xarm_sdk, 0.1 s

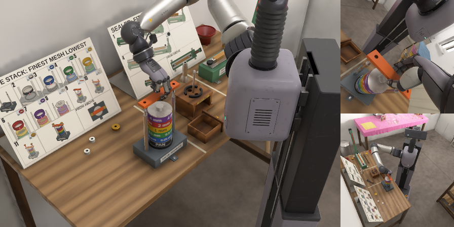R 317 -163 251, 1 0 -100, -77 64 0, 23, tips 13 20 104, 20 56 105, 5 56 105, -8 36 47. Base. Camera 227 862 1054, 4 -76 -65, -100 -6 1
arm.set_servo_cartesian([316.7, -163.3, 250.8, -179.8, 0.3, -129.7])
arm.set_gripper_position(245)
arm.move_thumb(12.8, 20.5, 104.1)
arm.move_index(19.8, 56.4, 105.0)
arm.move_middle(5.4, 56.3, 105.0)
arm.move_ring(-8.5, 35.7, 46.9)
base.move(0.0, 0.0, 0.0)

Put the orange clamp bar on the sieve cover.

arm.set_servo_cartesian([317.1, -163.4, 242.8, -179.8, 0.3, -129.6])
arm.set_gripper_position(88)
arm.move_thumb(13.9, 35.5, 100.3)
arm.move_index(18.9, 50.2, 103.6)
arm.move_middle(5.0, 48.4, 102.1)
arm.move_ring(-8.4, 35.3, 47.6)
base.move(0.0, 0.1, 0.0)
